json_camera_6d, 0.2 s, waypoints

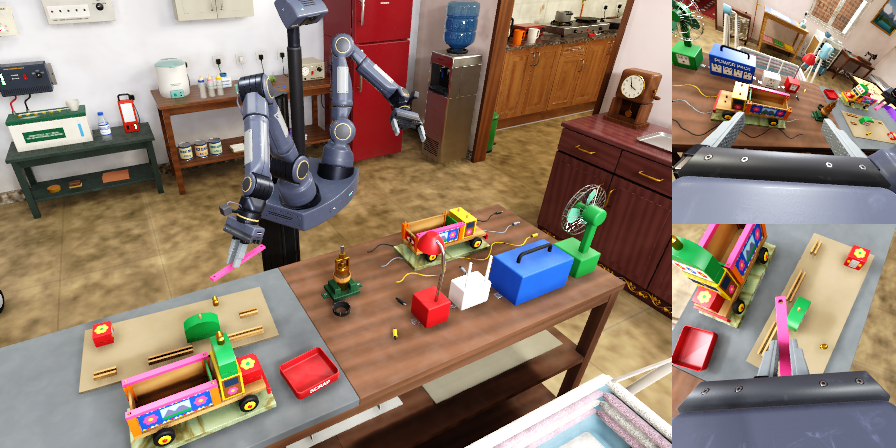R -291 107 1271, -32 94 10, -80 -33 51, 15. L 292 -349 1757, 12 82 -56, -92 -13 -38, 110. Base. Camera 995, 0 -85 -53
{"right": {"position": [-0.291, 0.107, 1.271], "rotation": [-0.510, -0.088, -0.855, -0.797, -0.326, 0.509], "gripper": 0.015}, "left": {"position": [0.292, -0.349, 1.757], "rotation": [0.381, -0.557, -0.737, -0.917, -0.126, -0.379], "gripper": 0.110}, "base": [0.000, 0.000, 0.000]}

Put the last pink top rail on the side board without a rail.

{"right": {"position": [-0.242, 0.076, 1.257], "rotation": [-0.382, -0.043, -0.923, -0.893, -0.239, 0.381], "gripper": 0.000}, "left": {"position": [0.292, -0.349, 1.757], "rotation": [0.382, -0.557, -0.737, -0.917, -0.127, -0.379], "gripper": 0.110}, "base": [0.000, 0.000, 0.000]}
